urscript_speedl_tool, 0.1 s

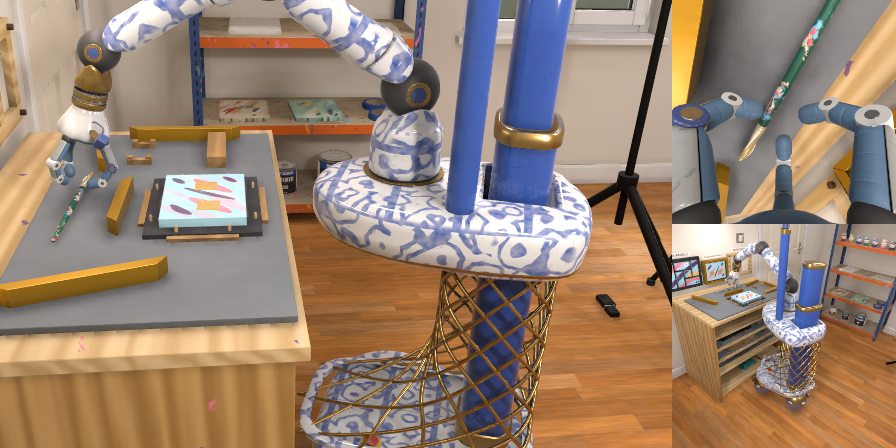R -469 546 1277, -26 96 -9, -96 -27 -7, 37, tips 0 -32 135, 21 12 133, -21 12 132. Base. Camera 1391, 2 43 90, 100 -3 0

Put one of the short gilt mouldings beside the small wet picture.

speedl(in_tool([0.006, 0.024, -0.081, 0.00, 0.00, 0.00]), a=5)
rq_move(196)
set_thumb([0.000, 0.013, -0.003])
set_index([0.000, 0.000, 0.000])
set_middle([0.000, 0.000, 0.000])
set_base([0.000, 0.000, 0.00])
